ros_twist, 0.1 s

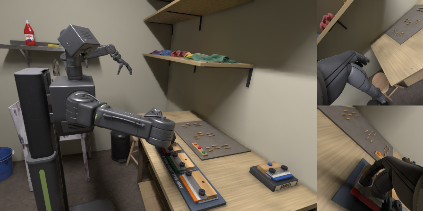R 506 -99 54, 0 0 -100, 100 -8 0, 36, tips 12 15 104, 19 63 105, 5 64 106, -8 34 53, -18 33 47. L 378 449 372, 0 0 -100, -100 0 0, 81, tips 13 10 103, 18 -89 104, 3 -90 105, -11 -90 102, -24 -88 86. Base. Camera 95 -868 559, 39 87 -31, 92 -39 6

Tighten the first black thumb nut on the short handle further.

right_twist: {linear: {x: 0.004, y: 0.001, z: 0.014}, angular: {x: 0.00, y: 0.00, z: 0.00}}
right_gripper: {position: 0.036}
right_thumb: {thumb_x: 0.000, thumb_y: 0.000, thumb_z: 0.000}
right_index: {index_x: 0.000, index_y: 0.000, index_z: 0.000}
right_middle: {middle_x: 0.000, middle_y: 0.000, middle_z: 0.000}
right_ring: {ring_x: 0.000, ring_y: 0.000, ring_z: 0.000}
right_little: {little_x: 0.000, little_y: 0.000, little_z: 0.000}
left_twist: {linear: {x: 0.000, y: 0.000, z: 0.000}, angular: {x: 0.00, y: 0.00, z: 0.00}}
left_gripper: {position: 0.081}
left_thumb: {thumb_x: 0.000, thumb_y: 0.000, thumb_z: 0.000}
left_index: {index_x: 0.000, index_y: 0.000, index_z: 0.000}
left_middle: {middle_x: 0.000, middle_y: 0.000, middle_z: 0.000}
left_ring: {ring_x: 0.000, ring_y: 0.000, ring_z: 0.000}
left_little: {little_x: 0.000, little_y: 0.000, little_z: 0.000}
cmd_vel: {linear: {x: 0.000, y: 0.000}, angular: {z: 0.00}}
